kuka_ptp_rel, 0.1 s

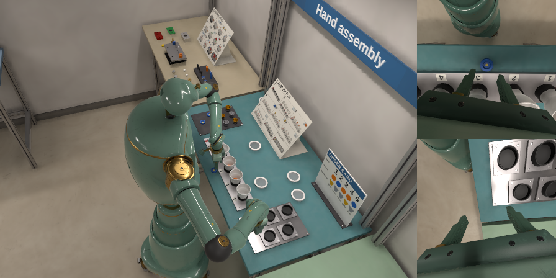R joints 81 77 -104 122 -130 84 -83, 330 -358 154, -1 0 -100, 96 30 -1, 85. L joints 68 36 -113 124 77 -87 120, 262 136 62, 0 1 -100, 5 100 1, 47. Torso joints 461. Base. Camera -2 -1026 1547, 13 67 -73, 99 -17 2

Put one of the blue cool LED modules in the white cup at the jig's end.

L: PTP_REL {A1 -0.86, A2 -0.08, A3 -0.18, A4 -0.48, A5 -1.21, A6 0.43, A7 0.37}
